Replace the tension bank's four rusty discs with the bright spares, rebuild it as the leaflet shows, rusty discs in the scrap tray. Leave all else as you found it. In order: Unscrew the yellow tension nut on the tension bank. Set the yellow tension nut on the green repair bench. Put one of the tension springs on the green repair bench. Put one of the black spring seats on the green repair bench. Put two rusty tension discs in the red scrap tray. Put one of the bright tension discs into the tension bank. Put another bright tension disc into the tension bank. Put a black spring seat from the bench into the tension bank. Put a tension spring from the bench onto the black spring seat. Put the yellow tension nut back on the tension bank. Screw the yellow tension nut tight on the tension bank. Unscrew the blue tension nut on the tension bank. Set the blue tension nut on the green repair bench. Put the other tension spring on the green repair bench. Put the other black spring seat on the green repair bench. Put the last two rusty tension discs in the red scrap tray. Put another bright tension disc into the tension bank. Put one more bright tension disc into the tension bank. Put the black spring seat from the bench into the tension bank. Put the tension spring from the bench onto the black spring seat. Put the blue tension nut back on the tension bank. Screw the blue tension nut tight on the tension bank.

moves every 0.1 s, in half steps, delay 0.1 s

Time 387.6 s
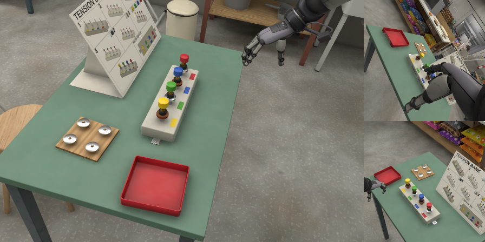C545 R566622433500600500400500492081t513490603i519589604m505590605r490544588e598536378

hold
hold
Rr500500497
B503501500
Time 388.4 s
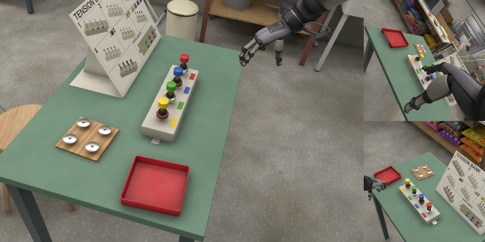C545 R560622431499600500400499492081t513489603i520589604m505590605r491534556e588536375

B556514502
B560515502
B562515501
B562514501
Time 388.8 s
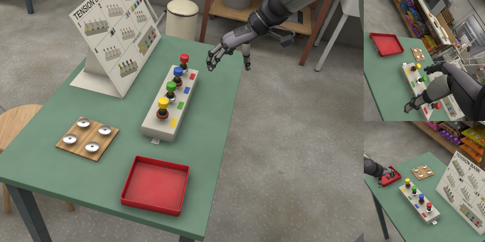C545 R535622422500600500400500492081t513489603i520589604m505590605r491534556e564536366

B558514502
B552513502
B543511501
B533507501
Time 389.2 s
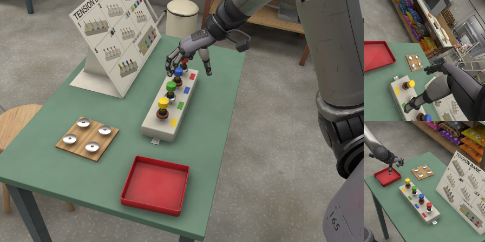C545 R510622414500600500400500491081t513489603i520589604m505590605r491534556e541536359

B521505501
B509502500
hold
hold
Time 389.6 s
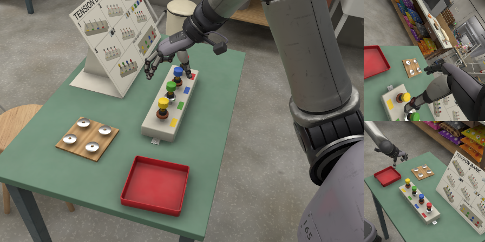C545 R503622412500600500400500491081t513489603i520589604m505590605r491534556e536536357

hold
R495500496
hold
hold
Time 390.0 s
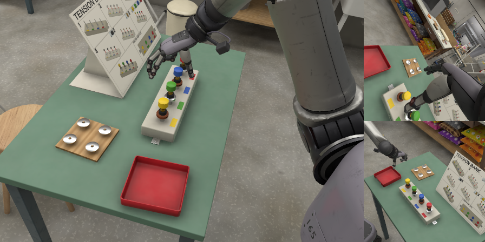C545 R504622412500600500400500491081t513489603i520589604m505590605r491534556e536536357

hold
R498514506500506500500t500504501i500494501m500496500
R492532512500514500500t500512501i500485501m500488500
R486556522500526500500t500511501m500488500
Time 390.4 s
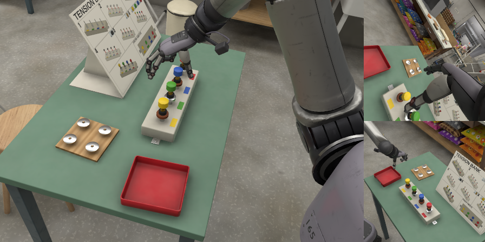C545 R503623412500600500400500493081t513492604i520585605m505587605r491534556e535536358

R481576531500534500500t500513500i500489500m500488500
R480588535500540500500t500506500i500496500m500495500
R479590537500542500500t500505500i500497500m500495500
R482578532502536501500t500505500m500498500
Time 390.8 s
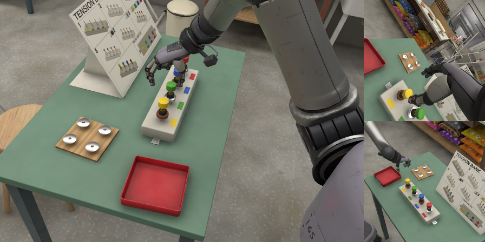C545 R500634417500600499401500510056t513505605i520572605m505575605r491534556e530542364

R486562525503528500500t500516499i500493500m500493499r500500498
R493538515503518500500t500505500i500498500m500497500r501500500
Rt500498500i500501500
R499506502500504500500i500503500r500500501
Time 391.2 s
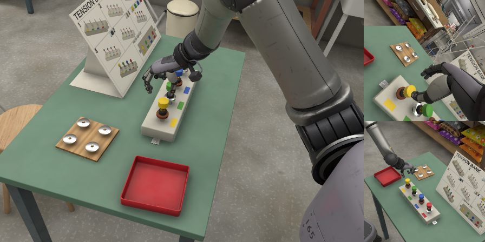C545 R498644421500600500403500525042t513514604i520568605m505570605r492533555e527546368

hold
hold
hold
hold
hold
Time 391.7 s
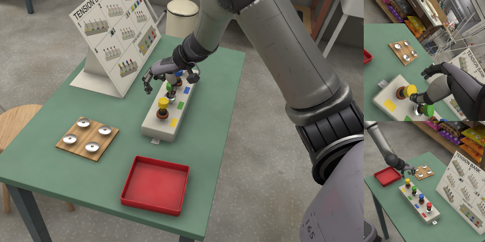C545 R498644421500600500403500526049t513508605i520571605m505570605r492534555e527546368

R503496497
hold
R501496496
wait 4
R510514501
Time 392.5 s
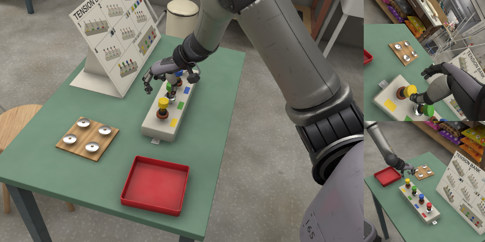C545 R498644421500600500403500526049t513508605i520571605m505570605r492534555e527546368

R517530502
R519544503
R511546502
R495534503
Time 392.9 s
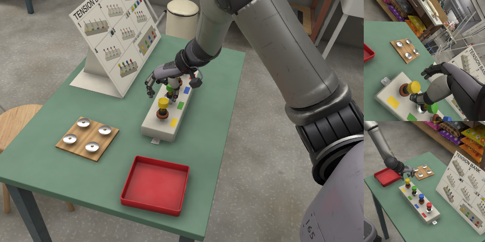C545 R500650422500600500403500526049t513508605i520571605m505570605r492534555e526549372

R477518509
R472506520
R473500532
R467498532
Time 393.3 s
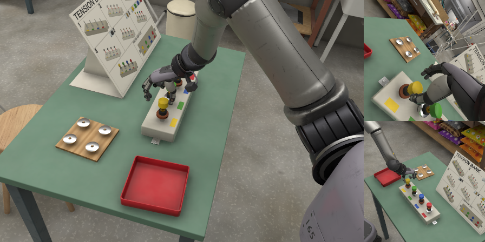C545 R497652424500600500403500526053t513505604i520571605m505570605r492534555e525552374

R458498524
R454498505t499507500
R456498480t501510500
R474496459t504510501
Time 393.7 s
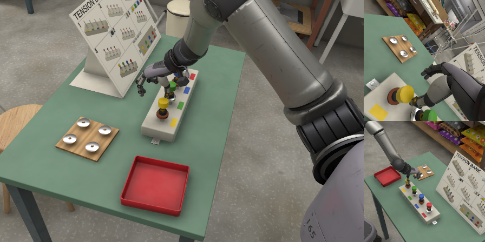C545 R491652427500600500403500526053t506505604i520571605m505570605r492534555e523554375

R495496448t508508501
R521498452t510502501
R541500464t509496501
R549500492t506492501
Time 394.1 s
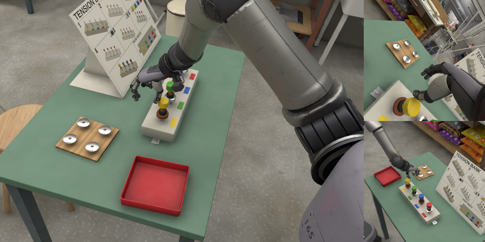C545 R491652420500600500403500525040t515518604i520571605m505570605r492534555e523551371

R544500517t502490500
R527500536t498490500
R506500545t494491500
R483498541t493494500
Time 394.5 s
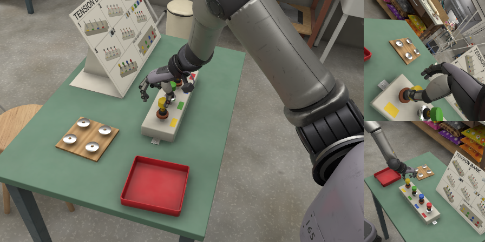C545 R496652424500600500403500526054t523503604i520571605m505570605r492534555e524552374

R464498530t492501500e497514516
R455498506t491507500
R455498482t492510500
R472498460t498511500
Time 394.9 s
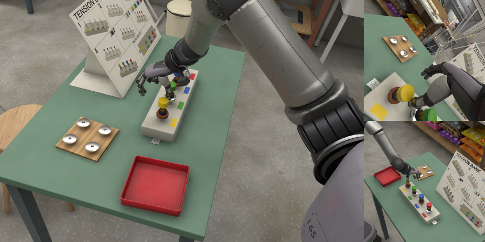C545 R492652427500600500403500526056t506502603i520571605m505570605r492534555e524553375

R492496448t504510501
R519496450t510507501
R540498463
R550500488t512492502
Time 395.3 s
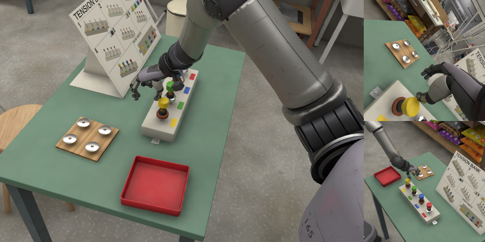C545 R491651421500600500403500525036t509522603i520571605m505570605r492534555e524551371

R548502515t508487502
R531502537500502500500t503484501
R509502548t497485500
R485500545t495488500
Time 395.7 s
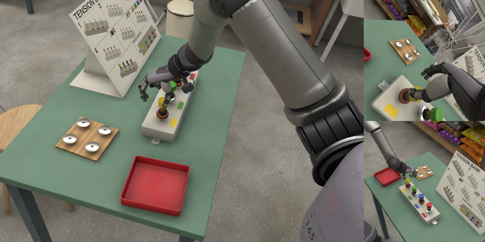C545 R496652423500600500403500526053t525505604i520571605m505570605r492534555e525551374

R464500532t492496500
R455498506t492503501
R455498482t491509501
R467498461t494513500
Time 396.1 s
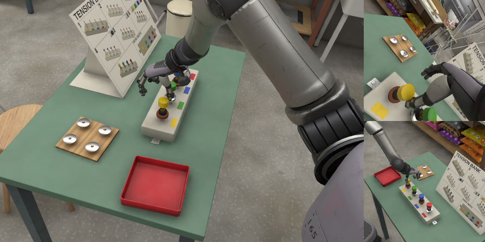C545 R492652428501600500403501526062t508496603i520571606m505570605r492534555e524553375

R488498447t501514501
R515498449t509513501
R535498459t514507502
R545498481
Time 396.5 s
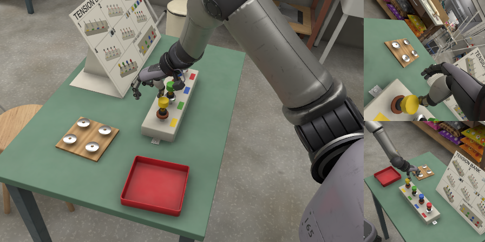C545 R491652422500600500403500525035t500523601i520571605m505570605r492534555e524551371

R546500505t515489503
R533502532t513481503
R518502547t507475503
R495502546t499472502
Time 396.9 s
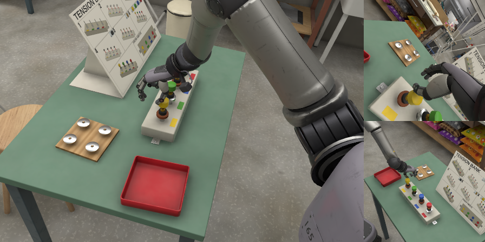C545 R494651423499600500403499525033t528524602i520571605m505570605r492534555e525551373

R478504534t494471501
R473504513t488472500
R477504493t482477500
R489502472t478483500
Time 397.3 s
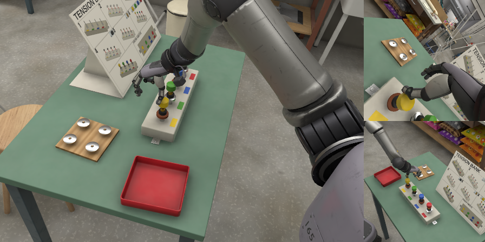C545 R490651426500600499404500527055t534503602i520571605m505570605r492534555e523553374

R507502461
R530502462t480492499
R545500473t481497498
R546498495t484502499
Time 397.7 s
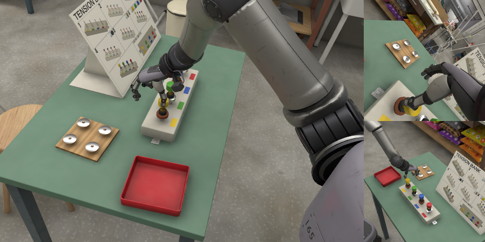C545 R492652421500600500404500527064t514494603i520571605m505570605r492534555e524551371

R542498513t487506499
R527498515t498510501
Rt506510502
Rt509508502
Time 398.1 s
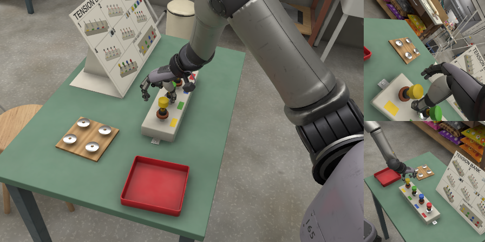C545 R497652423500600500403500526055t506503603i520571605m505570605r492534555e525550373

R503498500
Rt504504501
Rt504504501
R499498502
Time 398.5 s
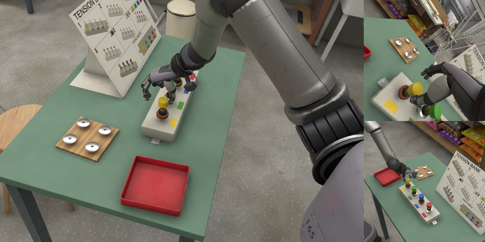C545 R497652423500600500403500526052t511506604i520571605m505570605r492534555e525550373

R494498513t503504500
R486498528t503504500
R471498530t503505500
R459500526t501507500
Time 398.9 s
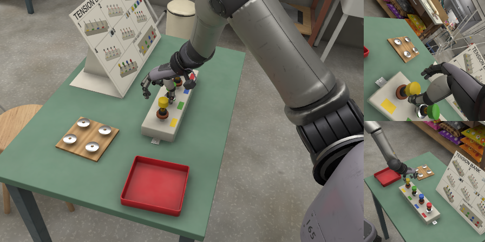C545 R496651426500600500403500526056t514502604i520571605m505570605r492534555e525552375

R452500503t500510500
R456498480t502512500
R472498460t505512500
R495498448t509508501
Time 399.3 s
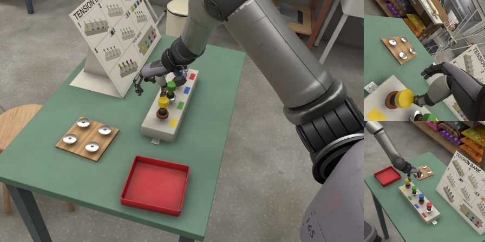C545 R490651427500600500403500525047t507511604i520571605m505570605r492534555e523553374

R522500453t509501501
R540500469t507496501
R546500495t503494501
R541500517t499492500
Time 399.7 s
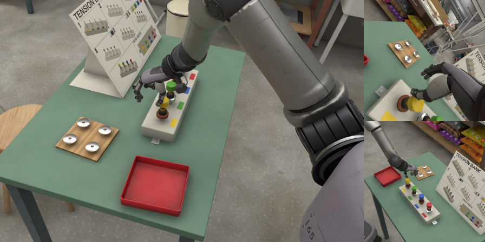C545 R493651420500600500403500526042t519516604i520571605m505570605r492534555e524550371

R522498535t496492500
R506498545t494491500
R482498542t493494500
R463498534t491500500
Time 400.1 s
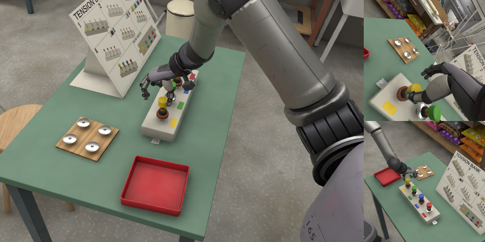C545 R496651425500600500404500526058t521500604i520571605m505570605r492534555e525552374

R454498508t490507500
R453498484t491511500
R469498460t497512500
R492498448t503510501
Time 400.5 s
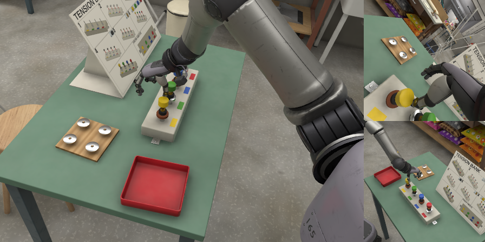C545 R490651426500600500403500526051t502506603i520571605m505570605r492534555e523553373

R518498452t509507501
R539500465t511500501
R548502491t510492501
R549502513t506488501
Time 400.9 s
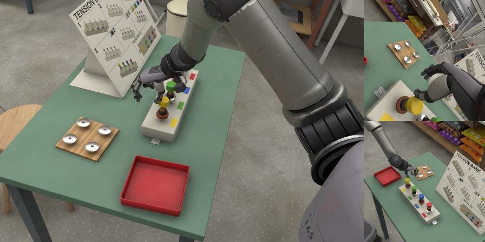C545 R493651420500600500403500526039t515519604i520571605m505570605r492534555e524550370

R545504518t501488501
R543506511t497491501e516496522
R530506499t495496500
R518502494t496500500
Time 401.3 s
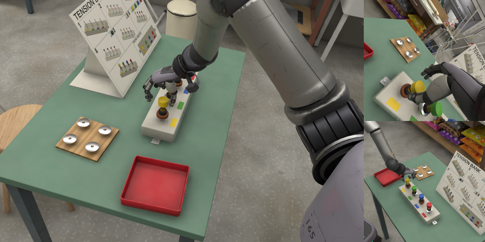C545 R500652422500600500403500526052t516505605i520571605m505570605r492534555e526550373

Rt497502500
hold
Rt499502500
hold
Rt500504500i500496500m500496500
Rt500512500i500488500m500488500
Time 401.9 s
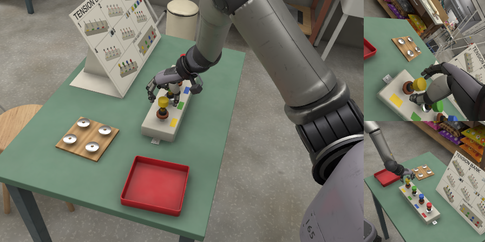C545 R501652422500600500403500526050t512508605i520571606m505570605r492534555e526550374

Rm500488500
Rt500511500i500488500m500488500
Rt500509500i500494500m500495500
Rt500504500i500495500m500499500
